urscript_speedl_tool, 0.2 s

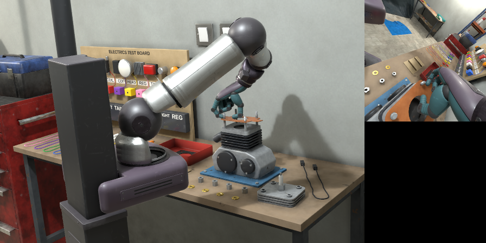R 122 463 1691, 0 100 -1, -93 0 36, 15, tips 17 25 107, 17 66 108, 6 45 64, -11 43 57, -22 41 51. Base. Camera 1451, -2 26 97, 100 7 0

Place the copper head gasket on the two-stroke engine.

speedl(in_tool([0.003, 0.001, 0.052, 0.00, 0.00, 0.00]), a=5)
rq_move(254)
set_thumb([0.000, 0.000, 0.000])
set_index([0.000, 0.000, 0.000])
set_middle([0.000, 0.000, 0.000])
set_ring([0.000, 0.000, 0.000])
set_little([0.000, 0.000, 0.000])
set_base([0.000, 0.000, 0.00])
